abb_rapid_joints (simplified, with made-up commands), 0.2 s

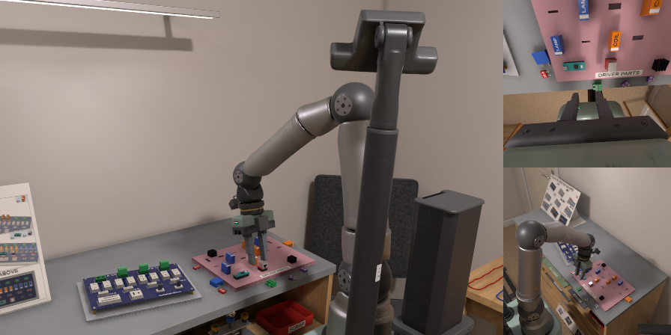R joints 15 7 25 127 0 62 9, 343 56 79, -27 0 -96, 2 -100 -1, 31. Torso joints 439. Base. Camera -529 803 625, 75 -61 -25, -62 -78 4
MoveAbsJ [15.2,7.1,25.3,126.8,-0.1,62.5,9.5], v10, fine, tool0;
g_MoveTo 30.8;
Set_torso [438.9];
Set_base [0.0,0.0,0.0];

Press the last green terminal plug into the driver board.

MoveAbsJ [17.1,3.4,24.0,133.9,-0.4,55.3,4.5], v200, fine, tool0;
Set_base [-0.1,0.1,0.0];
